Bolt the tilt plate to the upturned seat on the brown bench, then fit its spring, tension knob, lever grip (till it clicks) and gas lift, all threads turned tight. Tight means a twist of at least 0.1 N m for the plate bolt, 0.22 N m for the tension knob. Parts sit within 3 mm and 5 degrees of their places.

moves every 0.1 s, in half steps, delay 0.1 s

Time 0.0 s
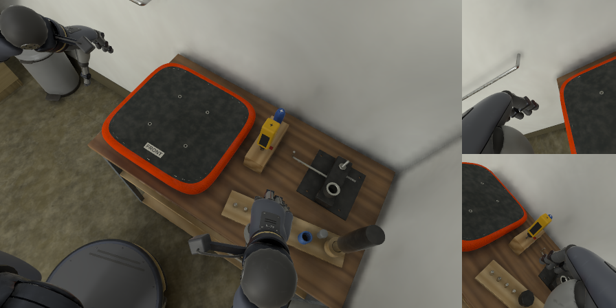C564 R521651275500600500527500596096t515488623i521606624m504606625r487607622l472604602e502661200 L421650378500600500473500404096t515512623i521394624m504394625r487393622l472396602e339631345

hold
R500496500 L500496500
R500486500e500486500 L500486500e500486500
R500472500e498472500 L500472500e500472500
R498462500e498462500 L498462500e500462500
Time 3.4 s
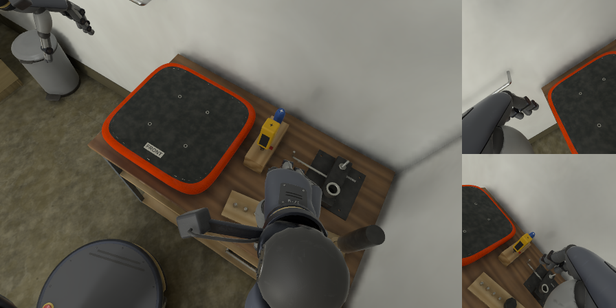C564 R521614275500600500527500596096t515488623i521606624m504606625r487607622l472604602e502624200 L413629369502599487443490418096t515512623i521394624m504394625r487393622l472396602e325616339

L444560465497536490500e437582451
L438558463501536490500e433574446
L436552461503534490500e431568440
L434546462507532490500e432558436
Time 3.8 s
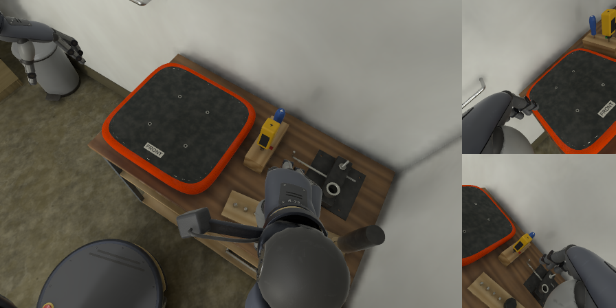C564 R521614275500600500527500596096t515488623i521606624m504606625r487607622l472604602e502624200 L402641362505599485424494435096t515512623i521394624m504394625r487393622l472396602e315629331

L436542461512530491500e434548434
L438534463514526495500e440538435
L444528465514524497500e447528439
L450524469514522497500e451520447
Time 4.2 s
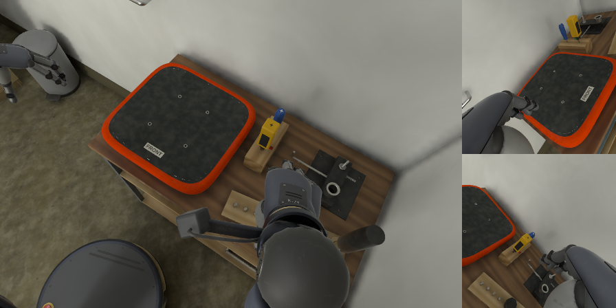C564 R521614275500600500527500596096t515488623i521606624m504606625r487607622l472604602e502624200 L387650353509599493410505456096t515512623i521394624m504394625r487393622l472396602e297642313

L458518472514518497500e457514452
L467512478512514499500e468508464
L475508483508510502500e476502473
L485506489504506502500e487502485
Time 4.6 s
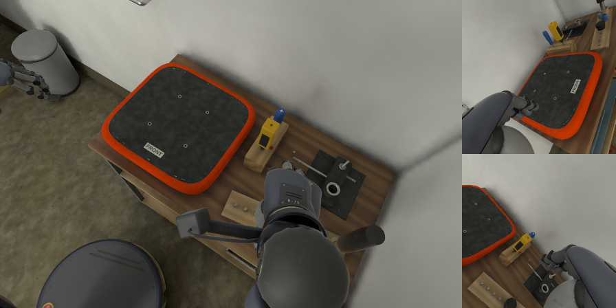C564 R521614275500600500527500596096t515488623i521606624m504606625r487607622l472604602e502624200 L379654348510599501406510467096t515512623i521394624m504394625r487393622l472396602e290644306

hold
hold
hold
hold
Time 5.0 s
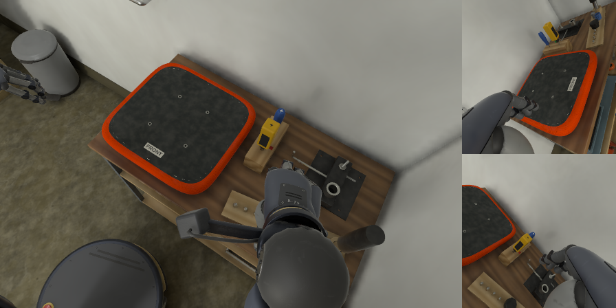C564 R521614275500600500527500596096t515488623i521606624m504606625r487607622l472604602e502624200 L377654347510599503405510470096t515512623i521394624m504394625r487393622l472396602e288644304

hold
R500504500
R500512504498502500500
R500526506496506502500e494512504
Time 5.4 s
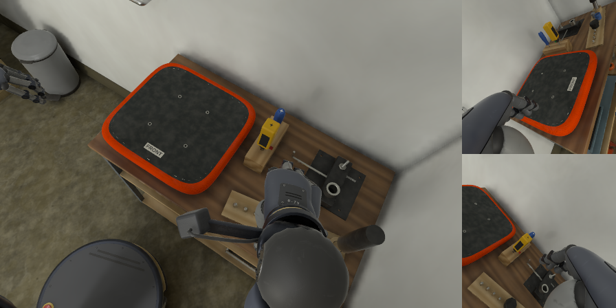C564 R521615275500600499528501596096t515488623i521606624m504606625r487607622l472604602e502624200 L377654347510600503405510470096t515512623i521394624m504394625r487393622l472396602e289644304

R499538510494508504500e490522509
R495552514494508504500e484528509
R491562519492508502500e480532509
R487570521490510503500e479538513
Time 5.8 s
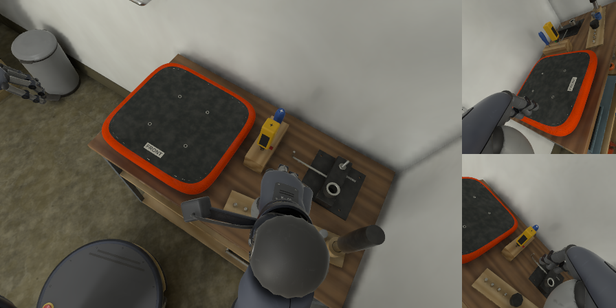C564 R521624278497600495533505594096t515488623i521606624m504606625r487607622l472604602e500628201 L377654347510600503405510470096t515512623i521394624m504394625r487393622l472396602e289644304

R479578525490510503500e475542517
R470582532492508502500e471546520
R460584538492508502500e467548524
R450584543492506500500e464550530
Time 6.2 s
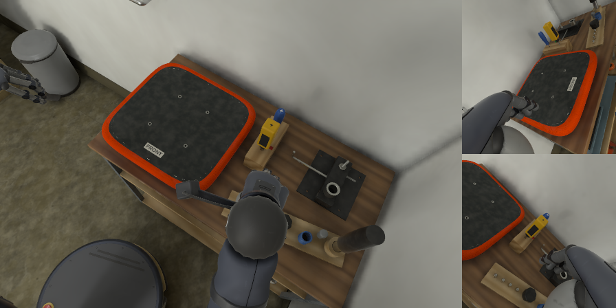C564 R514644285494599487540514591096t515488623i521606624m504606625r487607622l472604602e493640206 L377654347509600503405510470096t515512623i521394624m504394625r487393622l472396602e289644304

R439580549494504500500e460550534
R427572554498500498500e456550536
R417562559500498496500e454548541
R407552561502498496500e452544543
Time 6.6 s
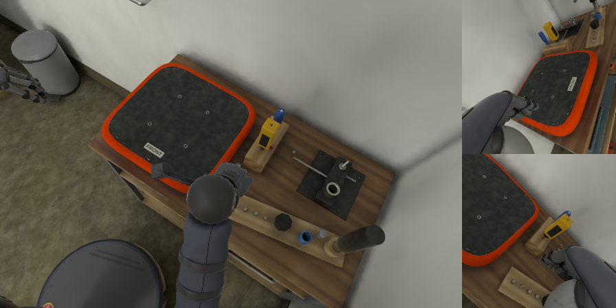C564 R498660296495599484541516590096t515488623i521606624m504606625r487607622l472604602e484651215 L377654347509600503405510470096t515512623i521394624m504394625r487393622l472396602e289644304

R401540562506496496500e450540545
R397528562510492495500e450536543
R393514562512492495500e450532547
R395502558514492495500e450528547
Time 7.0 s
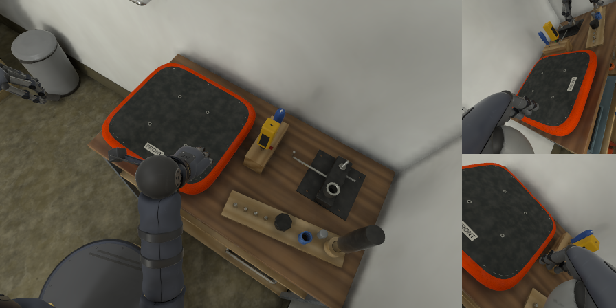C564 R479667309499599489538511592096t515488623i521606624m504606625r487607622l472604602e476657222 L377654347509600503405510470096t515512623i521394624m504394625r487393622l472396602e289644304

R397490552516492495500
R402482545518492495500
R410478539518492497500
R420474532516492499500
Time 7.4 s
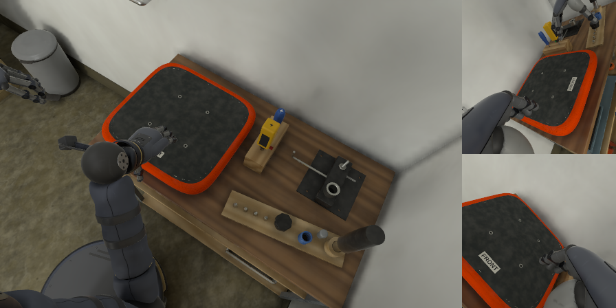C564 R457664321503600501532498595096t515488623i521606624m504606625r487607622l472604602e465662233 L377654347509600503405510470096t515512623i521394624m504394625r487393622l472396602e289644304

R429472526516494499500
R443476521514494499500
R455480515510494499500
R468484510508496500500
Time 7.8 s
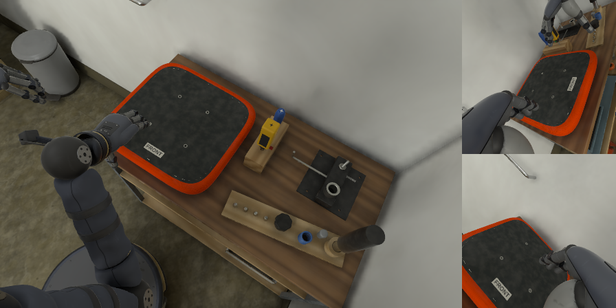C564 R443659327504599512528487595096t515488623i521606624m504606625r487607622l472604602e458664239 L377654347510600503405510470096t515512623i521394624m504394625r487393622l472396602e289644304

R484490505
R494496500502500500500
hold
hold
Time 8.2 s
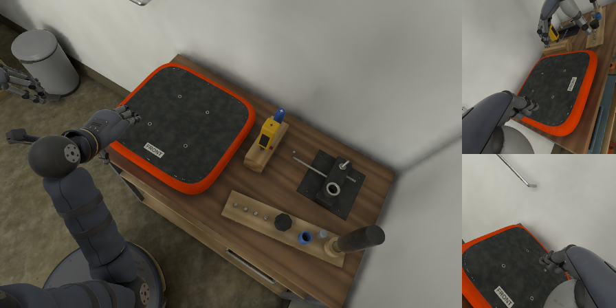C564 R439657328505599515526484595096t515488623i521606624m504606625r487607622l472604602e456665241 L377654347510600503405510470096t515512623i521394624m504394625r487393622l472396602e289644304

hold
B500500497
B500500487
B500500473
R504500500 B500500460
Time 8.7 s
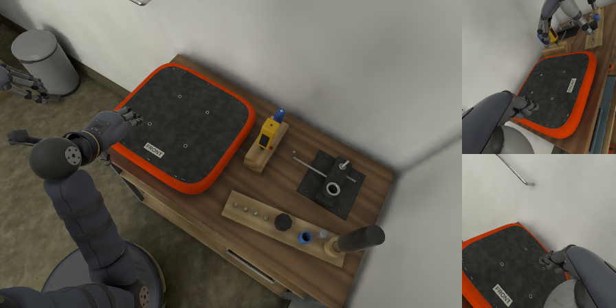C564 R443657325505599515530484594096t515488623i521606624m504606625r487607622l472604602e456665238 L381654347510599503404510474096t515512623i521394624m504394625r487393622l472396602e291644307

B500500449
R504500498 L504500498500502500500 B500500439
B500500432
L502498500 B500500428
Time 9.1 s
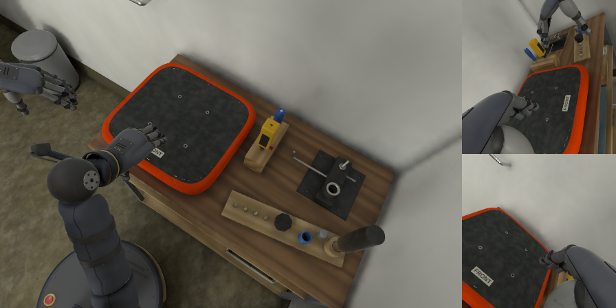C564 R457657314507599514544484588096t515488623i521606624m504606625r487607622l472604602e457665228 L399655345510599501401510489096t515512623i521394624m504394625r487393622l472396602e302644317

B500500427
B500500428
B500500431
B500500437
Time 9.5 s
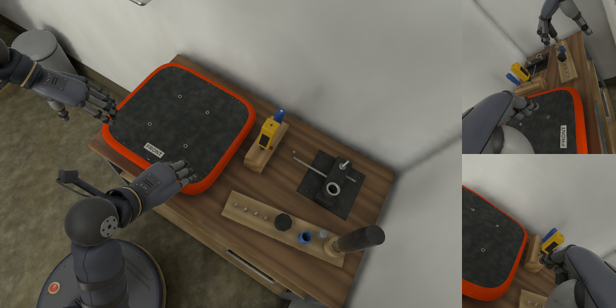C564 R475657292510599512565484575096t515488623i521606624m504606625r487607622l472604602e453665207 L427654337510599498402510514096t515512623i521394624m504394625r487393622l472396602e328644335

B500500446
L498500500 B500500458
B500500470
R498500502 L496500502 B500500484
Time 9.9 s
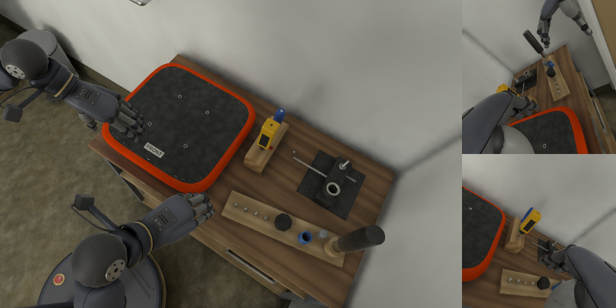C564 R482657278512599510574484565096t515488623i521606624m504606625r487607622l472604602e449665197 L441654329510600497404510527096t515512623i521394624m504394625r487393622l472396602e343644341

R498500504 L496500502 B503500495
B513500501
B528500501
L506504506500498500500 B542500501
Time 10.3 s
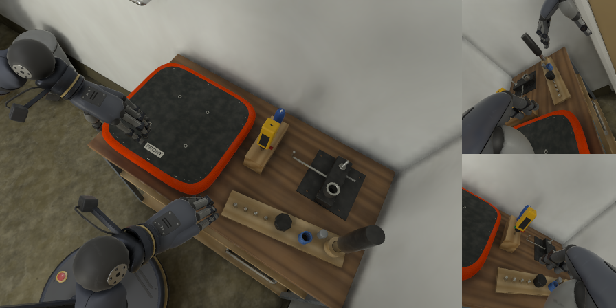C564 R486656281513599511575484565096t515488623i521606624m504606625r487607622l472604602e453665200 L444654331510599497405511528096t515512623i521394624m504394625r487393622l472396602e348644345

R510506507 B551500500
B556500500
B555500500
B550500500
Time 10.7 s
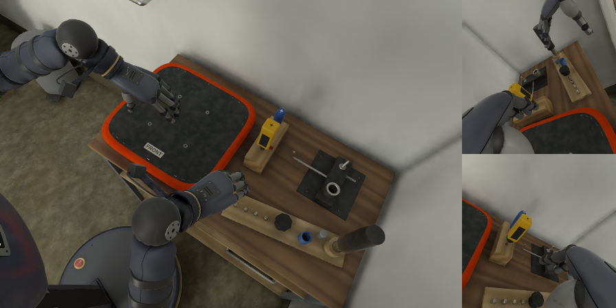C564 R505657298512599510575485565096t515488623i521606624m504606625r487607622l472604602e471665216 L464655348510599497404510527096t515512623i521394624m504394625r487393622l472396602e365644360

B540500500
B527500500
B512500500
B502500505
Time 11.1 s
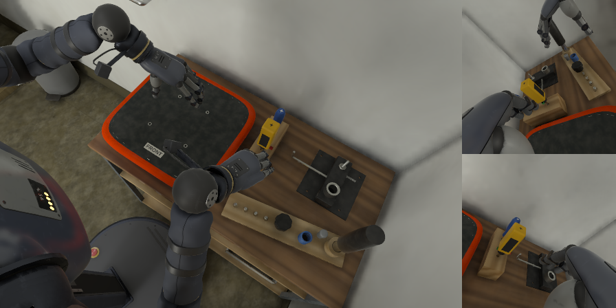C564 R515657306512599510575485565096t515488623i521606624m504606625r487607622l472604602e480665224 L474655357510599497404510527096t515512623i521394624m504394625r487393622l472396602e375644368

B498500516
B499500530
L500500504 B500500543
R502502508 B500500553
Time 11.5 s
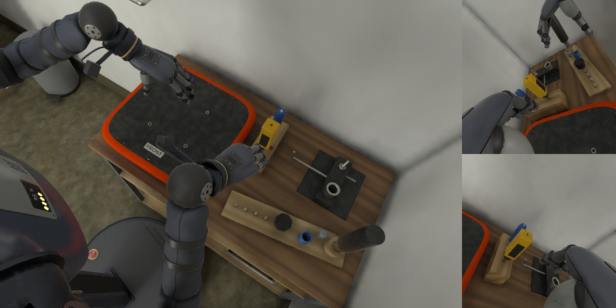C564 R511657311511599511570484569096t515488623i521606624m504606625r487607622l472604602e481665227 L466654359510599498403510521096t515512623i521394624m504394625r487393622l472396602e370644367

L498502504 B500500561
B500500567
B500500572
B500500575
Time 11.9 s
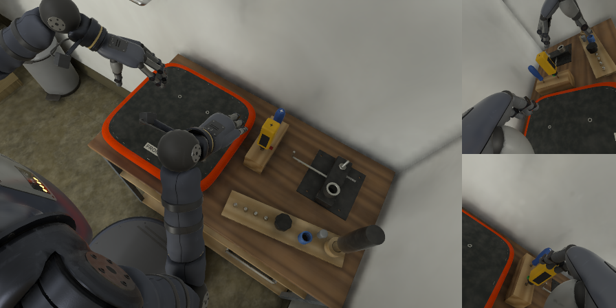C564 R496657333509599513553484583096t515488623i521606624m504606625r487607622l472604602e487665245 L442654370510599500401510499096t515512623i521394624m504394625r487393622l472396602e345644354

B500500575
R500502502 B500500573
B500500568
B500500562
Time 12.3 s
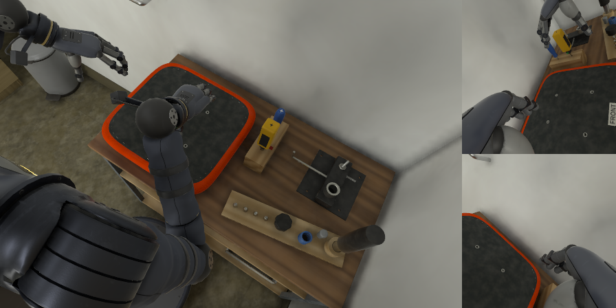C564 R480657349506599514536484592096t515488623i521606624m504606625r487607622l472604602e488665259 L420655374510599502403510480096t515512623i521394624m504394625r487393622l472396602e329644341

B500500554
B500500544
R504500500 B500500533
B500500520
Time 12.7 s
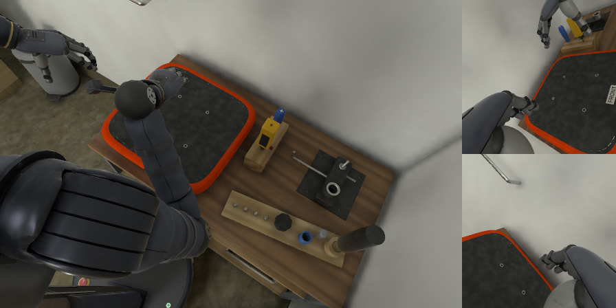C564 R464657359504599515520484597096t515488623i521606624m504606625r487607622l472604602e486665273 L401654374510599504407511464096t515512623i521394624m504394625r487393622l472396602e315644325

L504500500 B500500508
R504500498
hold
hold
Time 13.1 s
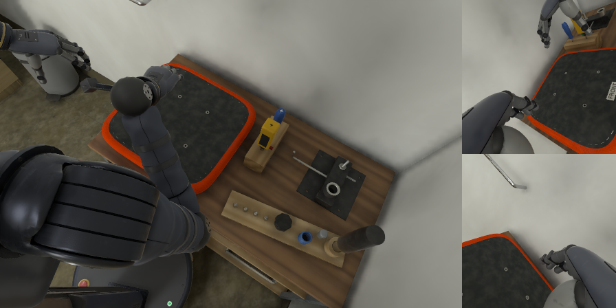C564 R463657360503599515519484597096t515488623i521606624m504606625r487607622l472604602e487665274 L399654374510599504408510463096t515512623i521394624m504394625r487393622l472396602e314644323

hold
hold
R528500492500510502500t500508501i500492501m500492500r500492500l500494503 L498498496t500492501i500508501m500508500r500508500l500506503
R561500485500522504500t500512501i500488501m500488500r500488500l500491505 L500498492500502500500t500489501i500512501m500512500r500512500l500509505
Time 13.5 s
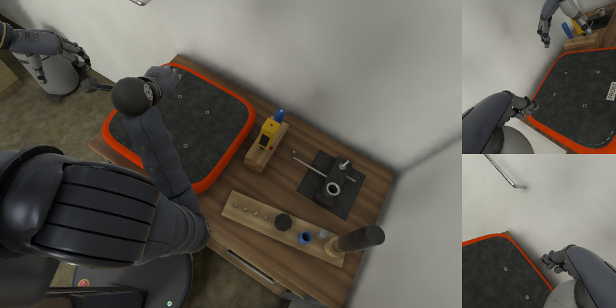C564 R464657359503599515520484597096t515488623i521605624m504606625r487607622l472604602e487665274 L399654374510599504408510463096t515512623i521395624m504394625r487393622l472396602e314644323

R583500479500530504500t500508501i500493501m500488500r500488500 L500498492t500488501i500513501m500512500r500512500
R593500477498534504500t500505500i500496500m500495500r500495500l501495502 Lt500488500i500511500m500512500r500512500l501506503
R595500475498534504500t500504500i500498500r500497500 Lt500494501i500502500m500501500r500506500l501506502
R595500477500534504500t500518501i500490501m500497500 Lt501477499i500511500m500506500r500506500l501507502
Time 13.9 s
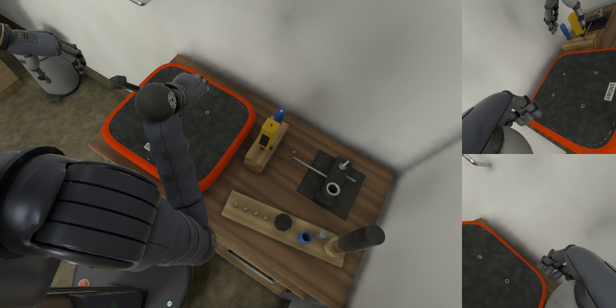C564 R485657354503599514545486588079t515500624i521594626m504594625r488594622l473594607e490664266 L399654373510599504407510464070t515496625i521411626m504410625r488410622l472407608e314644323

R595500477500536504500t500503500i500499500m500499500 Lt500496500i500504500m500505500r500504500l500503501
R595500477500536504500t500498500i500500499m500499500 Lt501482498i500510500m500507499l500503501
R595500477500536504500i500503499e517494485 Lt499507500i500498500m500503500
R595500475500536504500 Li500498500
